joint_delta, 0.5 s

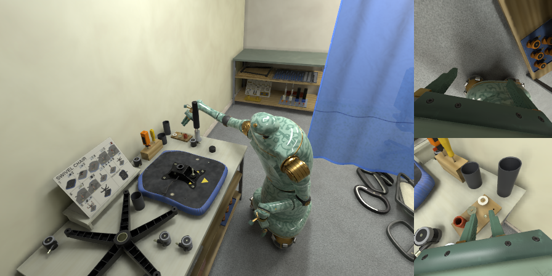R joints 36 69 39 61 110 -97 -17, 558 -737 750, 73 6 -68, 10 -99 2, 26. L joints 3 -2 -2 130 53 -130 44, 365 195 428, -1 -15 -99, -8 -98 15, 110. Torso joints 17. Base. Camera 940 914 1745, -28 -78 -57, -93 37 -5

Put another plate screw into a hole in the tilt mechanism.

R496486489498482516501500 L500500500500500500500500 B500500500
